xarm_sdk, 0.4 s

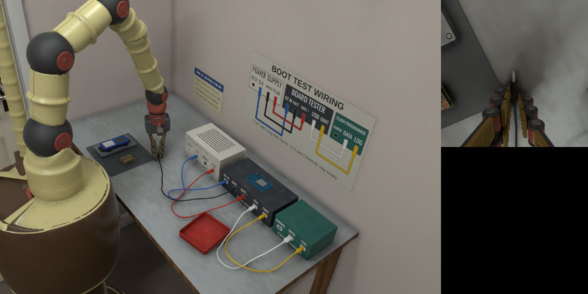R 438 226 21, 1 0 -100, 98 -19 1, 11. Base. Camera -38 -1039 1065, 42 69 -59, 88 -47 8
arm.set_servo_cartesian([438.4, 226.4, 21.1, 179.6, -0.1, 79.0])
arm.set_gripper_position(70)
base.move(0.0, 0.0, 0.0)

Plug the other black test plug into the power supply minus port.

arm.set_servo_cartesian([438.7, 226.4, 24.6, 179.5, -0.1, 79.0])
arm.set_gripper_position(0)
base.move(-0.1, 0.0, 0.0)
